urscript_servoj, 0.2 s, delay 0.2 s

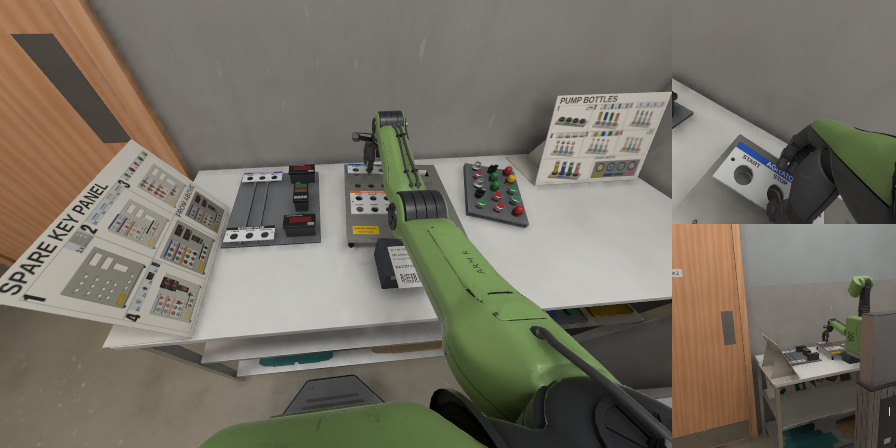R joints 68 3 35 -66 5, 782 -193 90, 0 3 -100, 99 -11 0, 38, tips 15 21 124, 23 72 125, 6 75 125, -10 43 56. Torso joints 669. Base. Camera 127 -8 561, 64 -7 -76, -10 -99 0
servoj([1.1788, 0.0544, 0.6192, -1.1573, 0.0809])
rq_move(154)
set_thumb([0.015, 0.021, 0.124])
set_index([0.023, 0.072, 0.125])
set_middle([0.006, 0.075, 0.125])
set_ring([-0.010, 0.043, 0.056])
set_torso([0.669])
set_base([0.000, 0.000, 0.0000])

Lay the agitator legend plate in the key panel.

servoj([1.1861, 0.0548, 0.6256, -1.1730, 0.0803])
rq_move(193)
set_thumb([0.016, 0.026, 0.123])
set_index([0.023, 0.071, 0.125])
set_middle([0.006, 0.072, 0.124])
set_ring([-0.010, 0.042, 0.056])
set_torso([0.659])
set_base([0.000, 0.000, -0.0002])
